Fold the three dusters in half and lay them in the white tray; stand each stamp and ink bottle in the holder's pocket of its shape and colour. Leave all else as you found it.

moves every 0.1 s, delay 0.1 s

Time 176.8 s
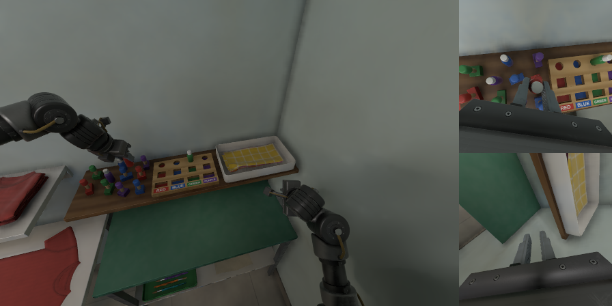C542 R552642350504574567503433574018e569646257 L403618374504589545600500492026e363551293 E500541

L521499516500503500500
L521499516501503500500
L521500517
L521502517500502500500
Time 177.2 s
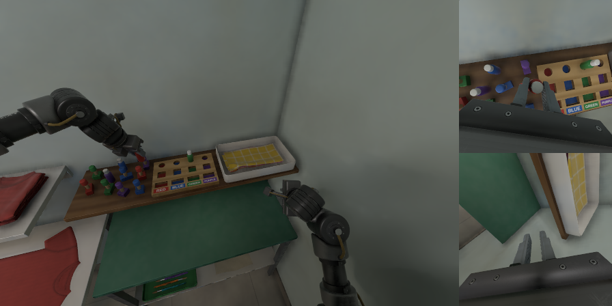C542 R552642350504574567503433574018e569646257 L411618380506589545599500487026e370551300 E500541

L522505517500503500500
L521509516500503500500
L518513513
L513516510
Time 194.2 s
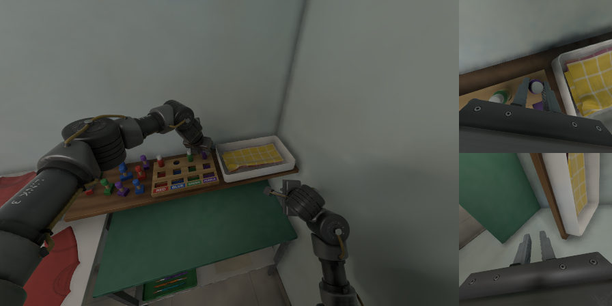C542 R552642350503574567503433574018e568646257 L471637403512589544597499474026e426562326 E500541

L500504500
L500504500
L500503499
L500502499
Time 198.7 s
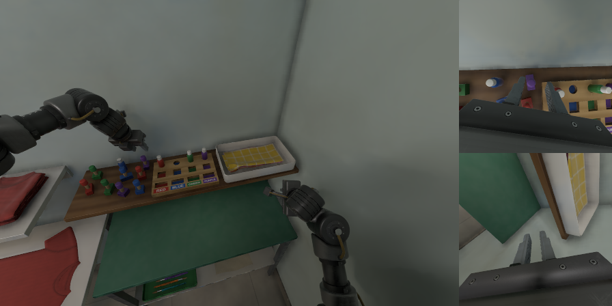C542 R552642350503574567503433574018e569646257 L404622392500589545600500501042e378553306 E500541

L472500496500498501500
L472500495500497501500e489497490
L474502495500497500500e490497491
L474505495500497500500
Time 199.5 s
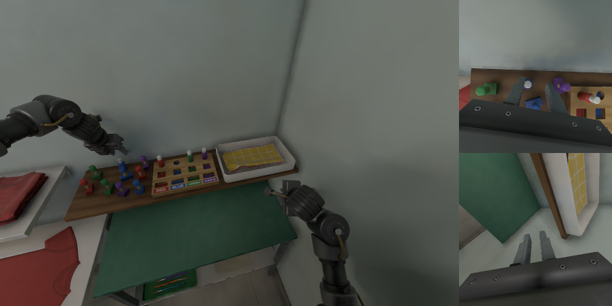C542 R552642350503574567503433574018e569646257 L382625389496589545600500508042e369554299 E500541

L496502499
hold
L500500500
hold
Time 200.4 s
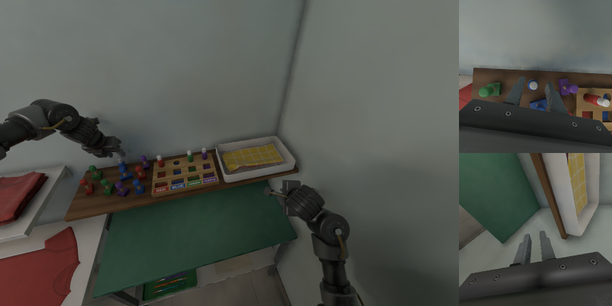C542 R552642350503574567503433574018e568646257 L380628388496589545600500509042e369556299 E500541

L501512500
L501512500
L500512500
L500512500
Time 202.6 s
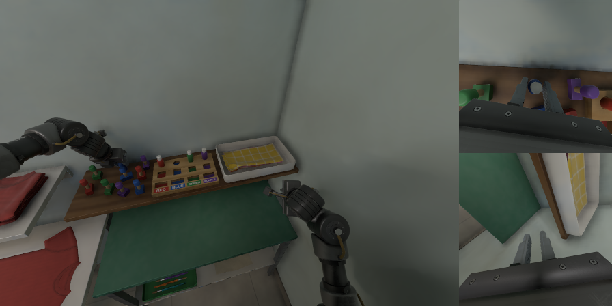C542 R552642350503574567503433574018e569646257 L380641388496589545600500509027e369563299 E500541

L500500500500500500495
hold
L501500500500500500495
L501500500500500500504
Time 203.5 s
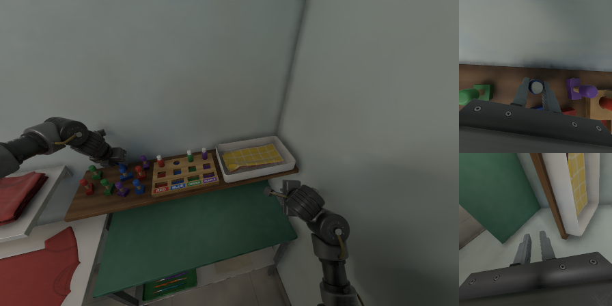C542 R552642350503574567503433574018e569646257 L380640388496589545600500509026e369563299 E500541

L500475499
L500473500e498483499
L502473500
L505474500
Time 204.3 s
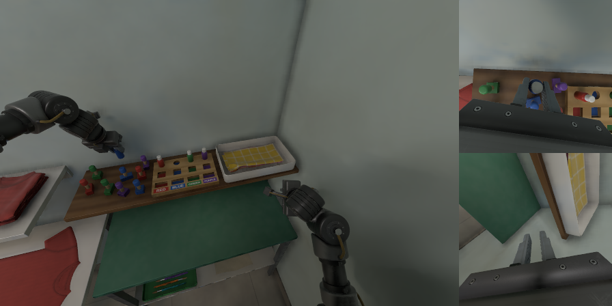C542 R552642350504574567503433574018e569646257 L384620389497589545600500508026e369553299 E500541

L526493503500504500500
L528495503500504500500
L527497503500504500500
L527499503500504500500
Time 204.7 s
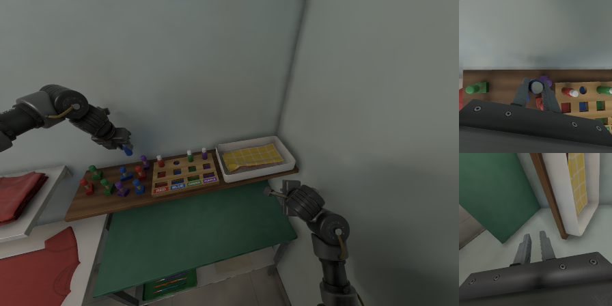C542 R552642350504574567503433574018e569646257 L395618390499589546600500503026e372551302 E500541

L527500503500504500500e510497508
L527500503500504500500
L527499503500504500500
L527500502500505500500
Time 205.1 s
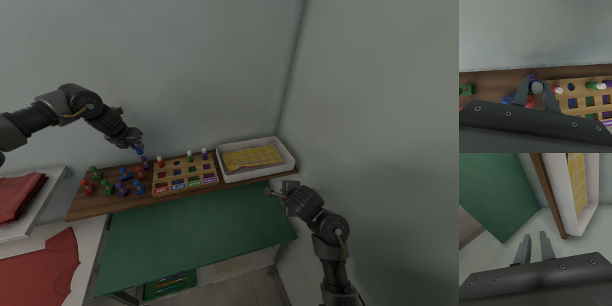C542 R552643350503574567503433574018e569646257 L406618391501589546600500497026e376551305 E500541

L526500502500505500500
L526500503500504500500
L526499503500504500500
L527499503500504500500
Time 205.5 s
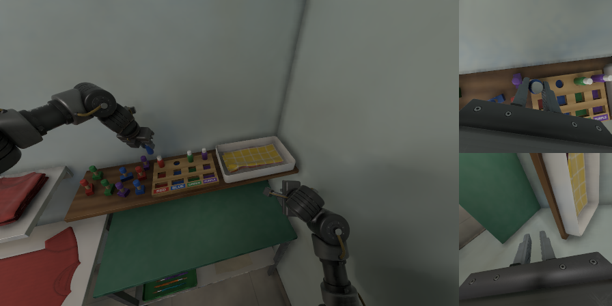C542 R552643350503574567503433574018e569646257 L417618392504589545600500491026e381551309 E500541

L527500502500503500500
L527502502500503500500
L526503502500503500500e516499510
L526506503500503500500e516500509
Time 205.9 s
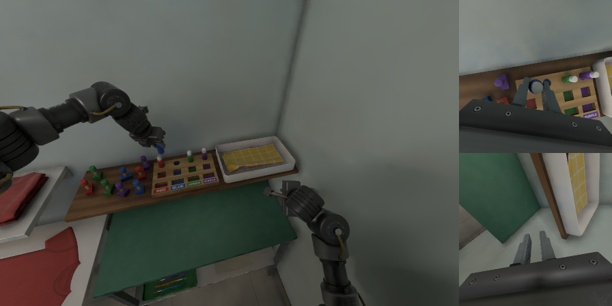C542 R552643350503574567503433574018e569646257 L428619393506589545599500486026e387552313 E500541

L525508503500503500500e516503509
L521512502e514507508
L515517501e510509505
L509522501
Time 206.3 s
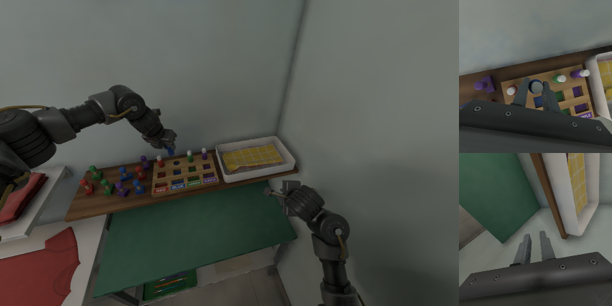C542 R552642350503574567503433574018e569646257 L437623394507589545599500483026e393553316 E500541

L505523501
L502521500
L500518500
L500514499
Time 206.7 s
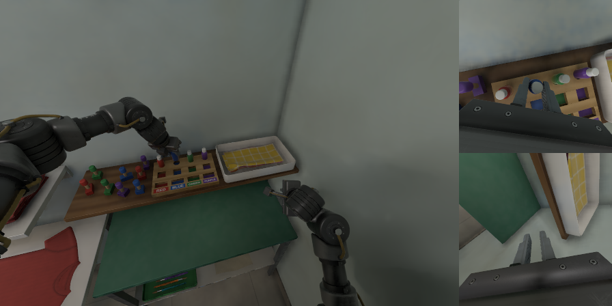C542 R552642350504574567503433574018e569646257 L439632395507589545599500483026e396558318 E500541

L500509500
hold
hold
hold
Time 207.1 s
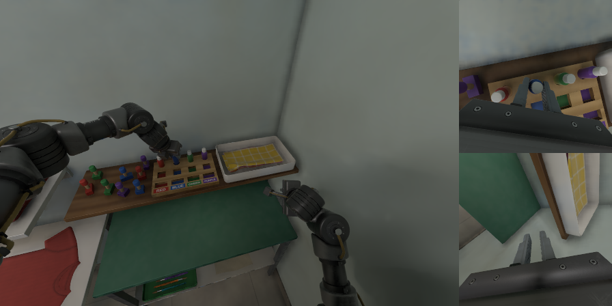C542 R552642350503574567503433574018e569646257 L439635395507589545599500483026e396560318 E500541

hold
hold
L500499499
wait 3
L500501500
L500501499501500499500
L500502499
hold
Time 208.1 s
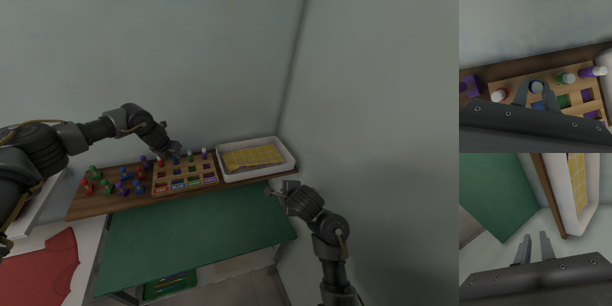C542 R552642350503574567503433574018e569646257 L439635394508589545599500483026e395561317 E500541

L500502500
L500502500
L500503500
L500503500
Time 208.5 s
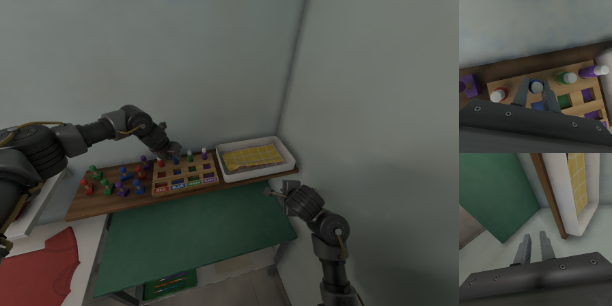C542 R552642350503574567503433574018e569646257 L439636394508589545599499483026e395561317 E500541

L500504500
L500505500
L500504499
L500503499
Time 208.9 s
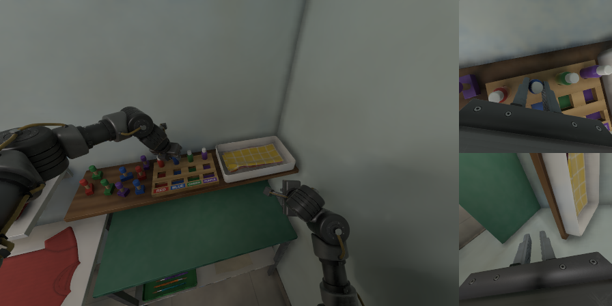C542 R552642350503574567503433574018e569646257 L439638395508589545599499483026e395562317 E500541

L500502500
hold
hold
hold
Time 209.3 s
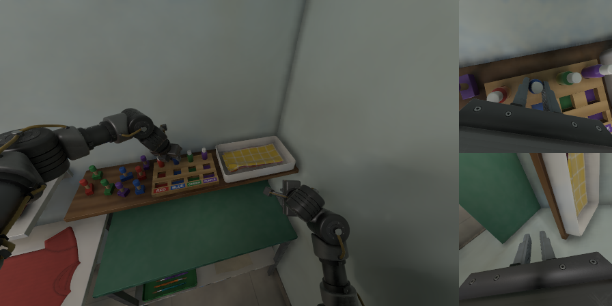C542 R552642350503574567503433574018e569646257 L439639395508589545599499483026e395563317 E500541

L500500499500500500514
hold
L500500500
hold
hold
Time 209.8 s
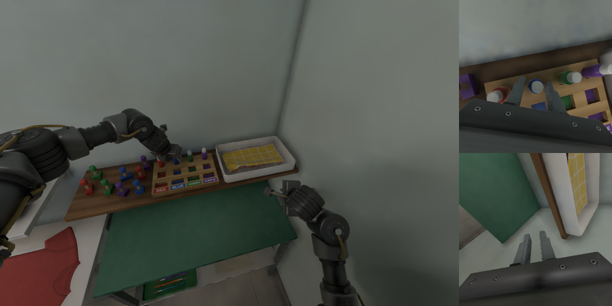C542 R552642350503574567503433574018e569646257 L439639395508589545599500483040e395563317 E500541

hold
L500497500
L500492499
L500484499
L500478499
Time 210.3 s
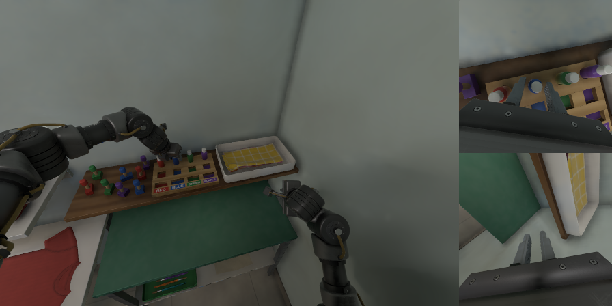C542 R552642350503574567503433574018e569646257 L439637394508589546599499483040e395562317 E500541

L499474498
L496475495499501501500e495481499
L492479490
L487483485
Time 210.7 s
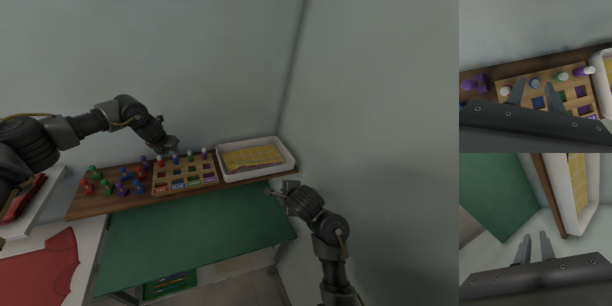C542 R552642350503574567503433574018e568646257 L438626393508589545598500482040e393556316 E500541

L484488480
L483493478
L482496478
L483498479
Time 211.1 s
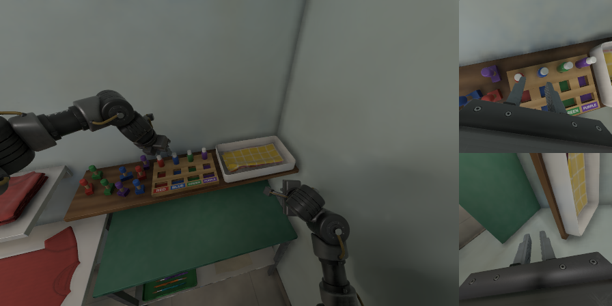C542 R552642350503574567503433574018e568646257 L432622385508589545598500482040e385553312 E500541

L484499479
L483500478
L483500478
L483501478
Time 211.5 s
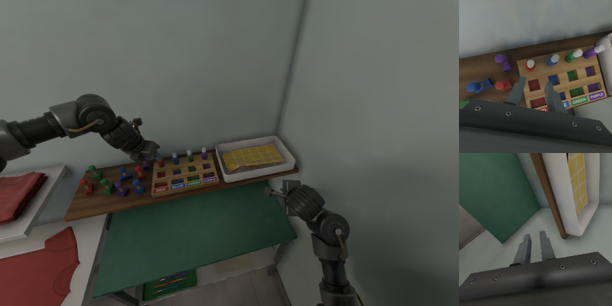C542 R552642350503574567503433574018e568646257 L424622376508589545598500482040e376553305 E500541

L483500478500499500500
L483500479
L484502480e483497482
L485505480
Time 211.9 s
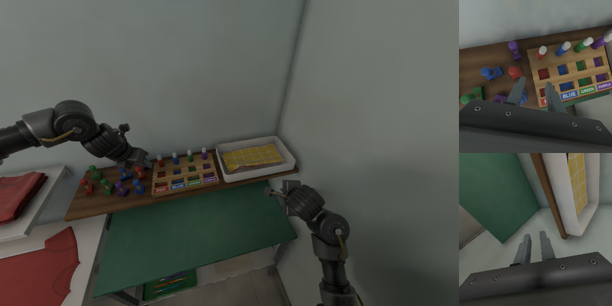C542 R552642350503574567503433574018e568646257 L417622367507589545599500483040e367554297 E500541

L486507482
L488509484
L490508488
L493507492
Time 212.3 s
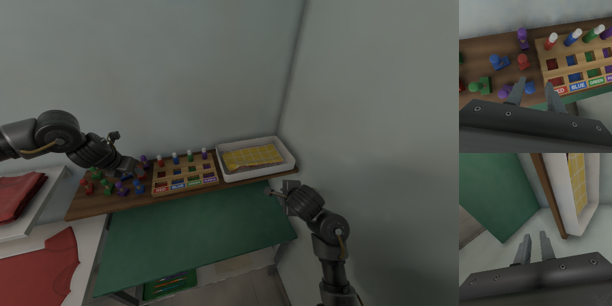C542 R552642350503574567503433574018e568646257 L412625360508589545599500483040e361554290 E500541

L496504495
hold
hold
hold
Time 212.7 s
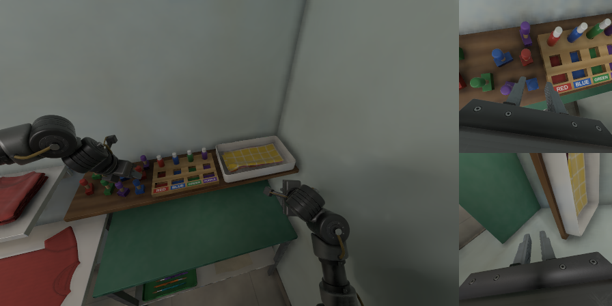C542 R552642350503574567503433574018e568646257 L410626358508589545599500483040e359555288 E500541

L500502500
L500505500
L500509499
L500512499
L500513499
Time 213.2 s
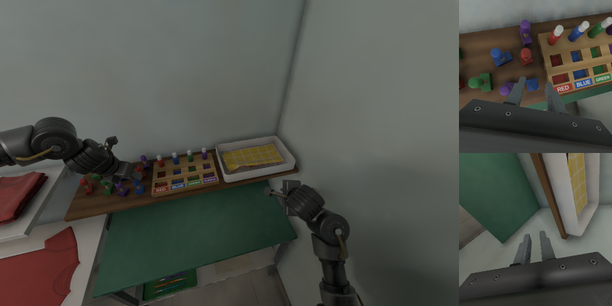C542 R552642350503574567503433574018e568646257 L410628358507589545599500483040e359557288 E500541

L500513499
L500512499
L500512499
L500510499
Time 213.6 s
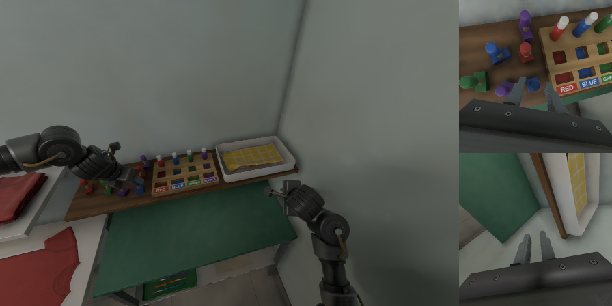C542 R552642350503574567503433574018e568646257 L410634358507589545599500483040e359559288 E500541

L500509499
L500506500
L500504500
L500502500499501499500
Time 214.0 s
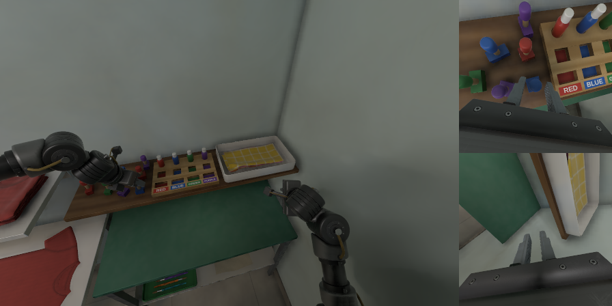C542 R552642350503574567503433574018e568646257 L410637357507589545599500483040e359562288 E500541

hold
L500500500500500500500
hold
hold
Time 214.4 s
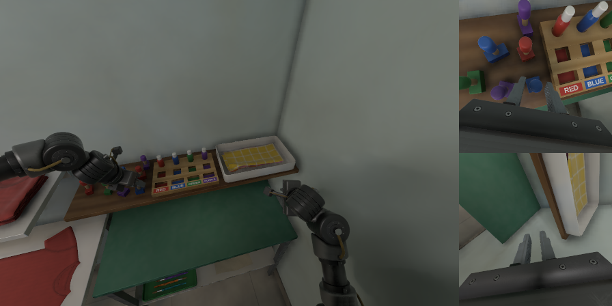C542 R552642350503574567503433574018e568646257 L410638358508589544598499483040e359562287 E500541

L501500500500500500495
hold
L500500500500500500495
L500500499500500500495
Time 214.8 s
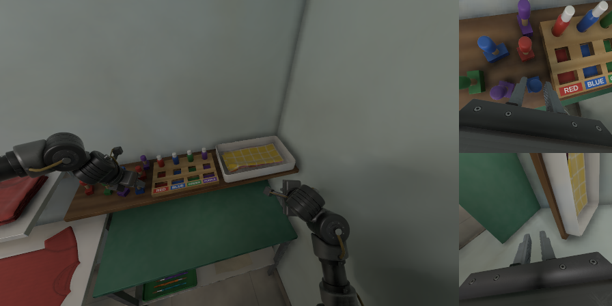C542 R552642350503574567503433574018e568646257 L410638358508589544598500483035e360562288 E500541

hold
L500499500500500500495
hold
L500500500500500500495
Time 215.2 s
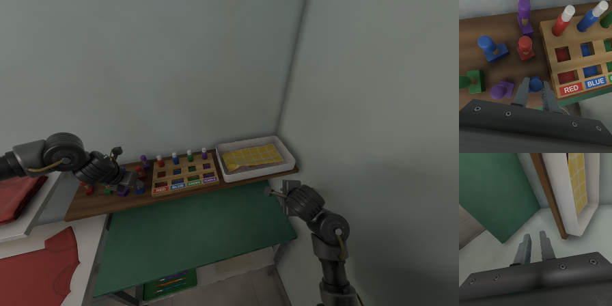C542 R552642350503574567503433574018e568646257 L410638358508589544598500483025e359562287 E500541

hold
L500500499500500500495
hold
L500500500500500500495
hold
L500500500500500500504
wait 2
L500495500
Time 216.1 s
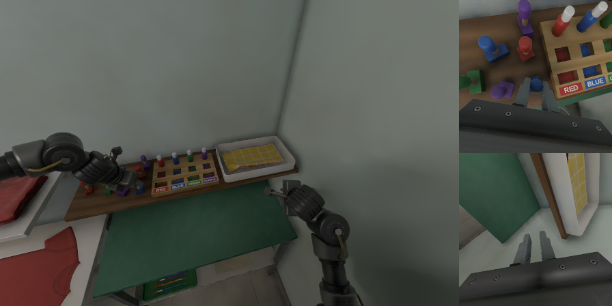C542 R552642350503574567503433574018e568646257 L410638357508589544598499483022e359562287 E500541

L500489500
L500482500
L500477500
L501475500
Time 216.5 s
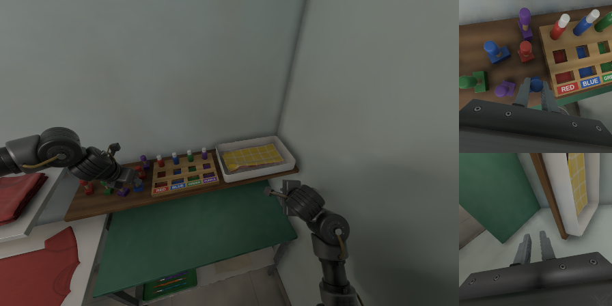C542 R552642350503574567503433574018e568646257 L410633357508589545598500483022e359560287 E500541

L501475501e500483502
L504475502e502484505
L507475504
L510480506
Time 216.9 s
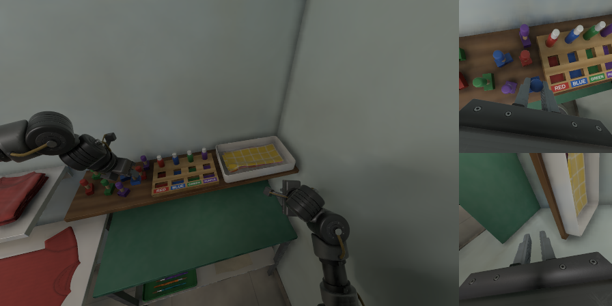C542 R552642350503574567504433574018e569646257 L411623358508589545598499483022e359554288 E500541

L513484509
L516489512
L520491513500501500500
L521494514
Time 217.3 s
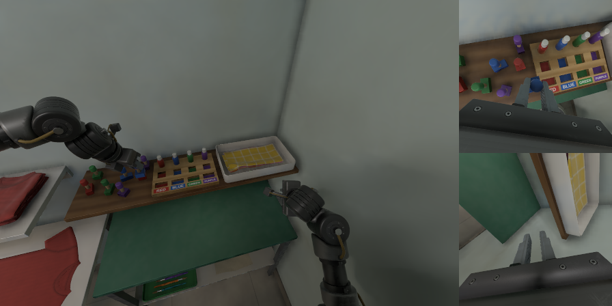C542 R552642350504574567503433574018e569646257 L417617362508589544598499483022e363551293 E500541

L522496515500502500500
L522499515
L521500514500503500500
L520500513
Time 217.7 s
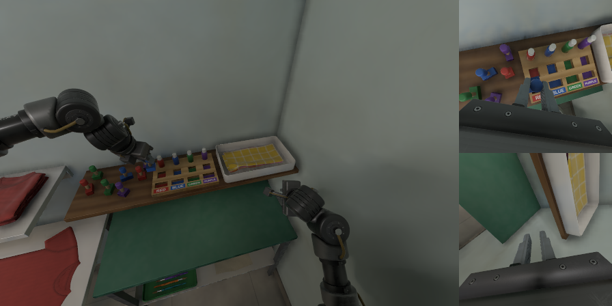C542 R552642350504574567503433574018e569646257 L426616368509589544598499480022e370550300 E500541

L520500514501502500500
L521501514501502500500e519496515
L522503514e521498516
L521505514
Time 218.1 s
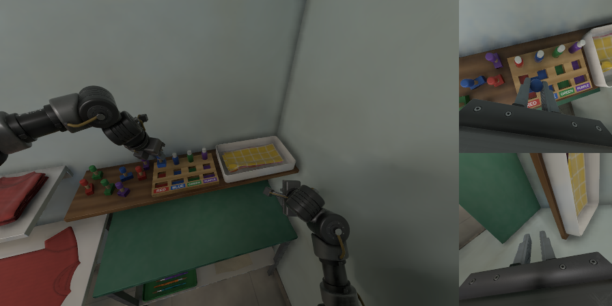C542 R552642350504574567503433574018e569646257 L434616374511589544597500477022e378549307 E500541

L519509513
L515514510
L511517507
L506521504
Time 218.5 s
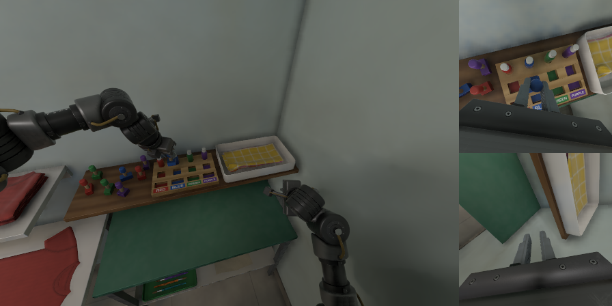C542 R552642350503574567503433574018e568646257 L441620379511589544597500477022e385551312 E500541

L504523502
L502521501
L501517500
L499512500
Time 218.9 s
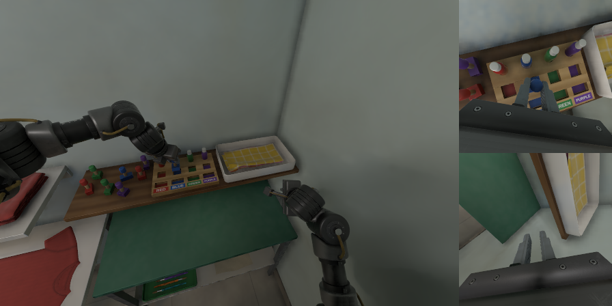C542 R552642350503574567503433574018e568646257 L443629380511589544597500477022e388557313 E500541

L500508500
L500504499
L500502499
hold
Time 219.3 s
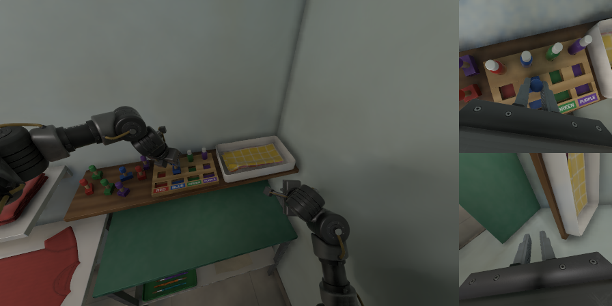C542 R552642350503574567503433574018e568646257 L443632380511589544597500477022e388560313 E500541

hold
L500501499499500499500
L500502499499500498500
L499503499
L499502499500500499500
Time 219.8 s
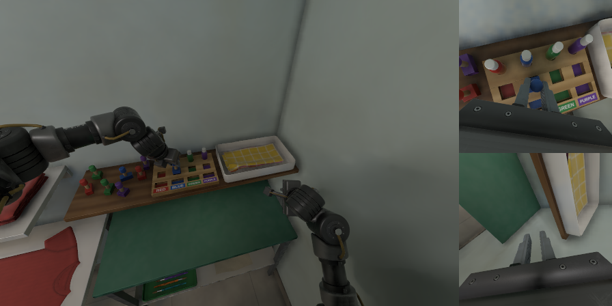C542 R552642350503574567503433574018e568646257 L443633380512589543597498477022e387560313 E500541

L500502500
L501502500
L501503500
L501504499
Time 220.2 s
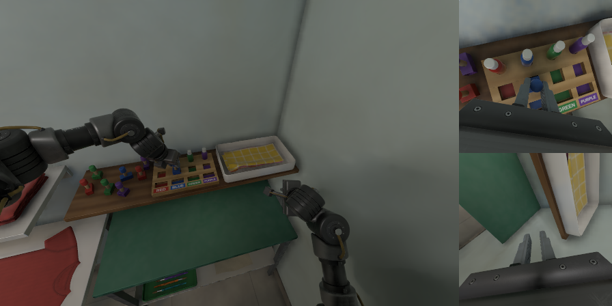C542 R552642350503574567503433574018e568646257 L443634380513589544597497477022e387561313 E500541

L500505499
L500505499
L500504500
L500503500
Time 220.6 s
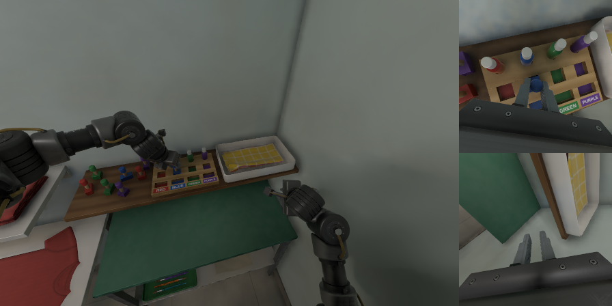C542 R552642350503574567503433574018e568646257 L443636380513589544597497477022e387562312 E500541

L500502500
L500503499e500498500
hold
hold
